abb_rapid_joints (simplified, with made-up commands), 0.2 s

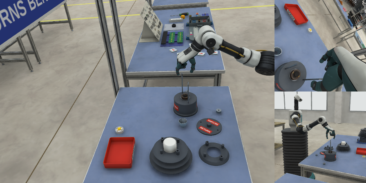R joints 41 55 78 47 -83 -15, 514 -616 248, 0 -17 -98, 100 -1 0, 37, tips 15 11 124, 15 82 126, 6 43 74, -10 40 66, -21 39 59. Torso joints 345. Base. Camera 881 477 923, -8 -83 -56, -98 17 -12
MoveAbsJ [40.8,55.2,77.6,47.4,-82.7,-15.2], v10, fine, tool0;
g_MoveTo 36.7;
Set_thumb [15.0,11.1,124.5];
Set_index [15.1,82.4,125.6];
Set_middle [6.5,43.3,73.8];
Set_ring [-9.8,39.9,66.3];
Set_little [-21.0,39.4,59.3];
Set_torso [345.0];
Set_base [0.0,0.0,0.0];

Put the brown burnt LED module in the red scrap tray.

MoveAbsJ [38.1,55.3,77.6,47.9,-80.1,-14.9], v60, fine, tool0;
Set_thumb [14.9,10.4,124.5];
Set_index [15.1,83.3,125.6];
Set_middle [6.5,44.1,72.9];
Set_ring [-9.9,39.9,66.3];
Set_little [-20.7,39.4,59.3];
